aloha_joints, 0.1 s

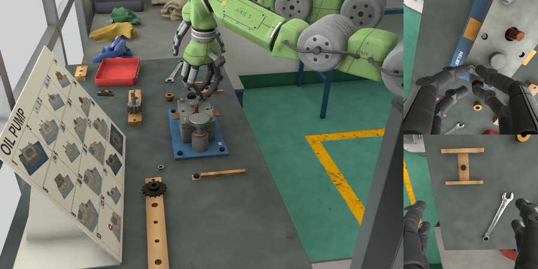R joints 33 -13 90 35 122 145 89, 444 -432 111, 0 0 -100, 100 1 0, 126, tips 18 -74 147, 18 74 146, -18 74 147, -18 -75 147. L joints -43 13 67 25 46 -125 -69, 467 -178 91, 4 -9 -100, 92 40 0, 9, tips 19 14 147, 18 -12 146, -18 -11 146, -18 12 146. Torso joints 827. Base. Camera 584 834 606, -10 -84 -54, -99 12 -2
[-0.753, 0.230, 1.166, 0.444, 0.799, -2.176, -1.212, 0.08, 0.019, 0.014, 0.147, 0.018, -0.012, 0.146, -0.018, -0.011, 0.146, -0.018, 0.012, 0.146, 0.571, -0.229, 1.566, 0.608, 2.129, 2.534, 1.550, 1.00, 0.018, -0.074, 0.147, 0.018, 0.074, 0.146, -0.018, 0.074, 0.147, -0.018, -0.075, 0.147, 0.827, 0.000, 0.000, 0.000]

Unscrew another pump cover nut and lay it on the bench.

[-0.745, 0.245, 1.116, 0.496, 0.890, -2.249, -1.677, 0.07, 0.018, 0.013, 0.146, 0.018, -0.012, 0.146, -0.018, -0.012, 0.146, -0.018, 0.012, 0.146, 0.571, -0.229, 1.565, 0.608, 2.129, 2.534, 1.550, 1.00, 0.018, -0.074, 0.146, 0.018, 0.074, 0.147, -0.018, 0.074, 0.147, -0.018, -0.074, 0.147, 0.828, 0.000, 0.000, 0.000]
